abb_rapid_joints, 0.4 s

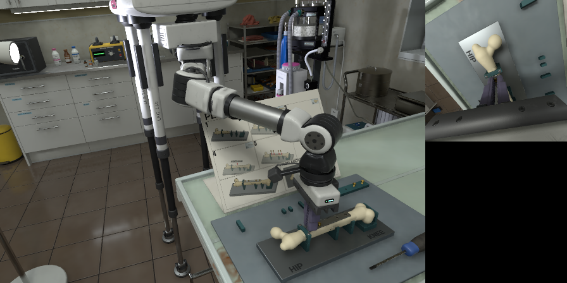R joints 30 97 -103 59 -78 83 133, 900 -20 88, 0 -1 -100, -96 28 0, 7. Torso joints 671. Base. Camera 1256 -398 552, -82 35 -45, 43 90 -7
MoveAbsJ [30.4,96.8,-102.8,59.2,-77.8,82.9,133.2], vmax, fine, tool0;
g_MoveTo 7.3;
Set_torso [671.1];
Set_base [0.0,0.0,0.0];

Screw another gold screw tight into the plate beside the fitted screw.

MoveAbsJ [30.2,97.3,-103.9,59.0,-76.5,82.3,156.0], vmax, fine, tool0;
g_MoveTo 22.3;
